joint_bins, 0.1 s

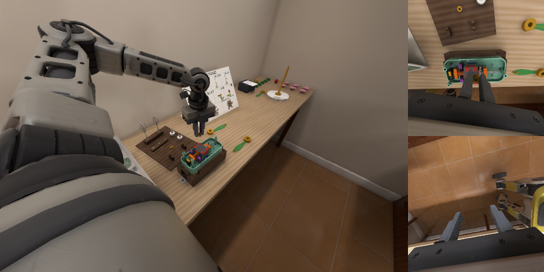R joints 103 56 -76 125 -69 106 -17, 328 -201 345, 0 0 -100, -100 0 0, 60. L joints -45 110 31 111 -82 71 -74, 381 371 190, -1 1 -100, 96 -27 -1, 14. Torso joints 470. Base. Head 45 42. Camera 99 59 549, 52 53 -67, 71 -71 0

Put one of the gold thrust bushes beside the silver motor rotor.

128 128 128 128 128 128 128 139 117 140 127 117 133 116 131 0 128 128 128 128 128 128
